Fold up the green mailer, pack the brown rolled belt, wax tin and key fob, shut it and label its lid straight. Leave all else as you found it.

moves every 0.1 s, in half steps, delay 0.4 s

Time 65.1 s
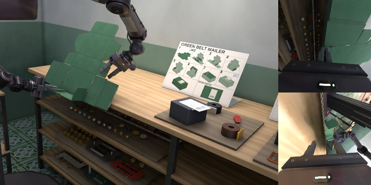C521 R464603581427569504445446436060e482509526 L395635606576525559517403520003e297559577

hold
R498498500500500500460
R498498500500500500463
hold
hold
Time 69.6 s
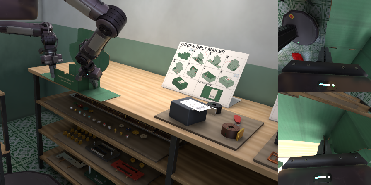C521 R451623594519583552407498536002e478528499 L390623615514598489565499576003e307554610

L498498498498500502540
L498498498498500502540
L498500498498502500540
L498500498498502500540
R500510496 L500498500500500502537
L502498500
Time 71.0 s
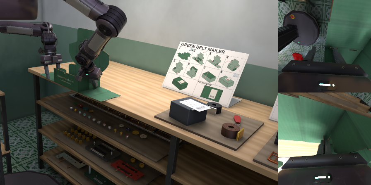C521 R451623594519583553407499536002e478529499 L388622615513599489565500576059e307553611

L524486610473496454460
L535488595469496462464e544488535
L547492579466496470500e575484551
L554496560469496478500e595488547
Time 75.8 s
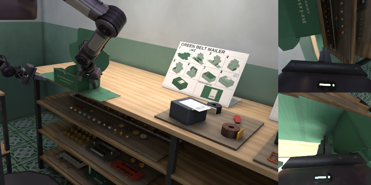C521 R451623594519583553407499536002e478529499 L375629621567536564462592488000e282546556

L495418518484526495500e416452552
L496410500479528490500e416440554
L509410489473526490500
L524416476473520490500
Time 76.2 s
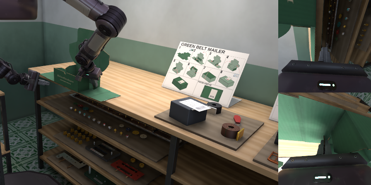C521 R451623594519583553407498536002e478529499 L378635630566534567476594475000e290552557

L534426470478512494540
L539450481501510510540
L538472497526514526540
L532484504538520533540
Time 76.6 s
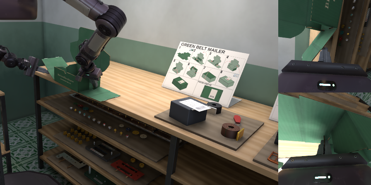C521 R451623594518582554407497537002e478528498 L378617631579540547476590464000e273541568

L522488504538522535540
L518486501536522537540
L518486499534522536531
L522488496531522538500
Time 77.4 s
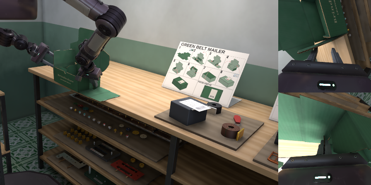C521 R451623594519583553407498537002e478529499 L390603628572556541439579498053e271540577

L532522494517526545500
L526536498513528547500
L520546501511530545500
L518556507509532541500
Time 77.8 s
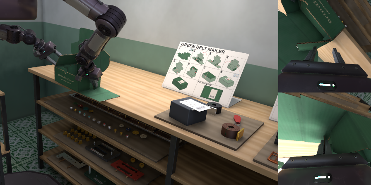C521 R452623594519583553407498537002e478529499 L396602627559569542420554526055e278546583

L515560513508534535500
L504564522504530528500
L496554530503524520460
L495530520501514510460
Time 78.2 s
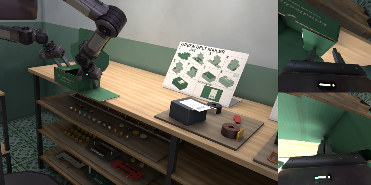C521 R451623594520583552407499537002e478529499 L402609626542582539415521548055e291554591

L496510506502504502460
hold
L496498504502498500460
hold
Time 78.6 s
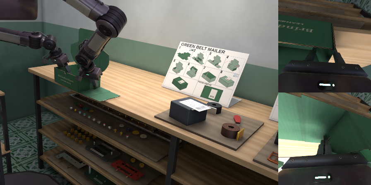C521 R452623594520583552407499537002e478529499 L404621631532588534426501567055e299557594

hold
hold
L498502498
hold
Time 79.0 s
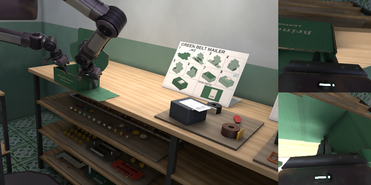C521 R451623594519583553407498536002e478529499 L405622631533588534427501569022e299557594

hold
hold
hold
R502510496502500496540
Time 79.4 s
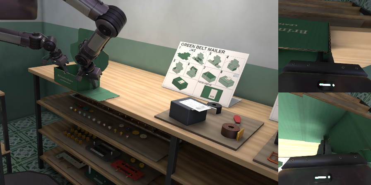C521 R451623594519583552407499536002e478529499 L404622632532588534427500568009e299557594

R502510496502500496540
R502510496502498496540
R502510496502498496540
R501512492502498496536
hold
R501512490500496494500
hold
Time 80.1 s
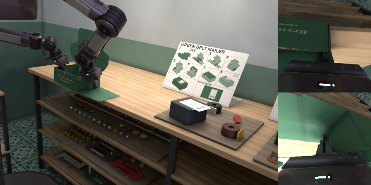C521 R451623595519583553407498536014e478529499 L404622632532588535427500569008e299557594

R497496488
R493470479
R494444476502494496490
R496426476504490496460
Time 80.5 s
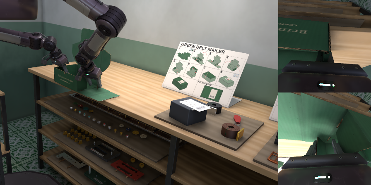C521 R451623595520583553407498537050e478529499 L404622632532588535427500569008e299557594

R518442471504478494460
R550476467509458493460
R568506475511444493500e509446451
R565526487508440497460
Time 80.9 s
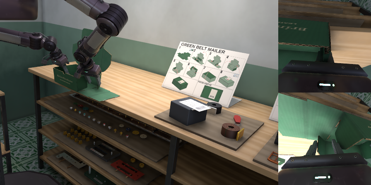C521 R451617591520582553407500536050e479526495 L404622632532588535427500568008e299557594

R552532500508438501473
R534530506508438505500
R515522517505448508500 L498502500
R496516532503462508500
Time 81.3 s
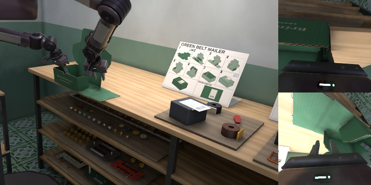C521 R460610585508578562400503508027e482515483 L404622632532588535427500568008e299557594

R475514538500482504500
R458510531494510500500
R445504514488532497500
R438500494484548495500e494512498
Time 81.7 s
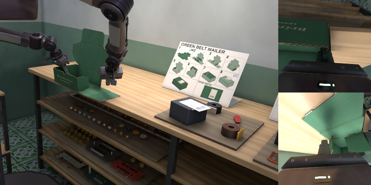C521 R468617587478575563406502465000e483514487 L404622632532588535427500568008e299557594

R439498490482556495500e493518508
R436500502480558497500e490532531
R436500526484558499500e484546557
R443498548492560499500e473558574
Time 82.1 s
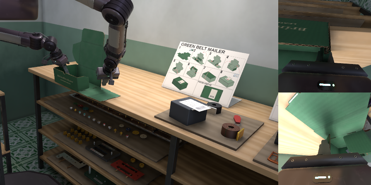C521 R461620593478577560405499467000e483518493 L404622632532588535427500568008e299557595

R458500561496560500500e460564579
R475500566496556502500e453564577
R492498562498548502500
R505498548498536500500
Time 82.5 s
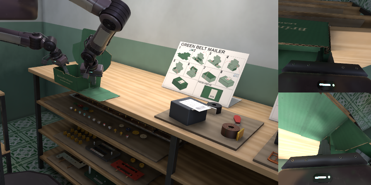C521 R447619594505585553401500511000e480524499 L404622632532588534427500569008e299557594

R508498531498524500500
R505498512
hold
hold
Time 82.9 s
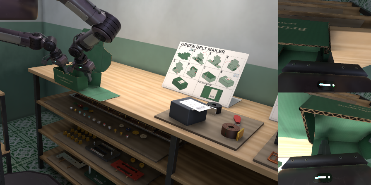C521 R442619608525586544414500550000e471537514 L404622632532588535427500568008e299557594

hold
hold
hold
R502498498
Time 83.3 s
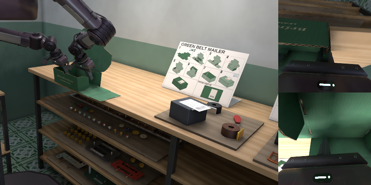C521 R443619612530587540419501559000e467541518 L404622632532588535427500568008e299557594

hold
hold
hold
R497458484502484500500
R494420470504470500500e539464455
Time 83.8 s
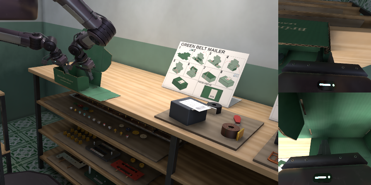C521 R443619612530587540419500559000e467541518 L404622632532588535427500568008e299557595

R501408456512476505500e547452433
R508420446519492511500
R511450435529506520500
R511476427536514527500
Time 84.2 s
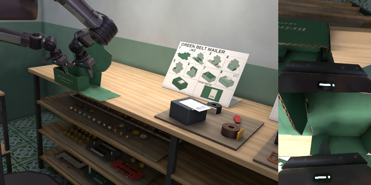C521 R443613610526586543415500553000e469539515 L404622632532588535427500568008e299557595

R507490422540522531500e489460365 L496502496
R501500422542528533500e474474384 L494502494500498500500
R493512425540532533500 L493502491
R487524431538534535500 L491502491500498500500
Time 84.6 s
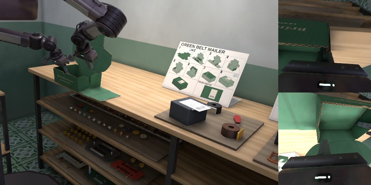C521 R444600597516580558414482548000e478529496 L404622632532588535427500568008e299557594

R482536437536538535500 L490502493
R480546440534540534500 L490502493500496500500
R478554448532542532500 L492502493
R479562456530546530500
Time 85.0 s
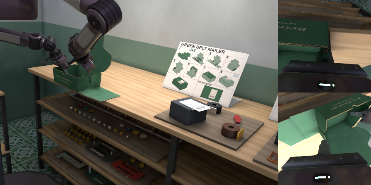C521 R444600581512564576435447554000e474522471 L403622631532588535426500567008e298557595

R482566465528548528500
R486570471528548526500
R490576477526550524500e408586528
R495580482524552524500e395580537
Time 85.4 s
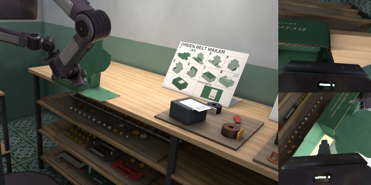C521 R441611569523548585470421553000e466530466 L402622630531588536425500566008e297556595

R506572494521548519500e401566541
R520560507515540515500e419548544
R534530524509526509500e465524536
R544492537504508504500
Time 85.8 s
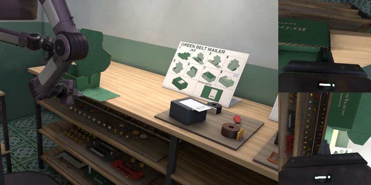C521 R438628563545537581505408540000e448549470 L402622630531588536425500566008e297556595

R540456529502490506500
R526426504501478512500
R506412494505472520500
R494408502508470527500e598410451
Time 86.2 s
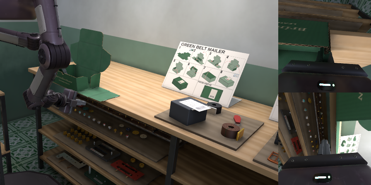C521 R443637566561534572522406526000e432559478 L402622629531588536425500566008e297556595

R479410515508476529500
R466418528504486528540 L496502502502502504500
R468440534495490510540
R484464533481486481540
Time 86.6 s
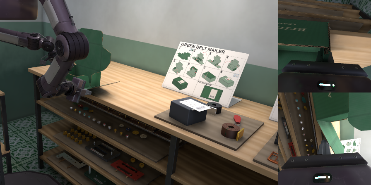C521 R448622569544538581529408528000e449549470 L402622629532588535424502565009e297557594

R494480530473482462540
R498484524469480460540
R499486520469478462536e515500521
R497486518469476462500e514502525
